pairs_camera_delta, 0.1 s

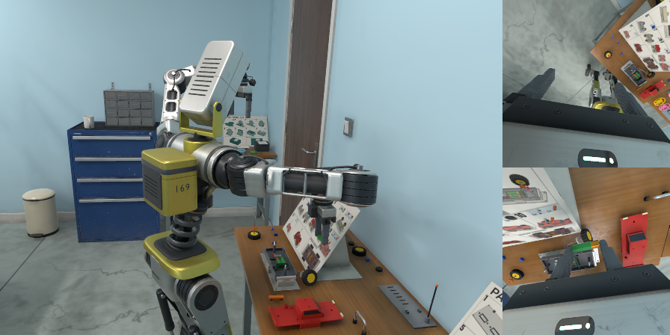R 233 230 1195, 1 96 28, 19 27 -94, 49. L -51 -237 1577, -4 96 27, 62 24 -75, 110. Base. Camera 721, 4 -96 -27

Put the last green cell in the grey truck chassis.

R: position x=-44 y=+18 z=+25 rotation rx=-0.1 ry=+0.3 rz=+0.8 grip=-10 | L: position x=+0 y=+0 z=+0 | base forward=+0 left=+0 turn_left=+0.0
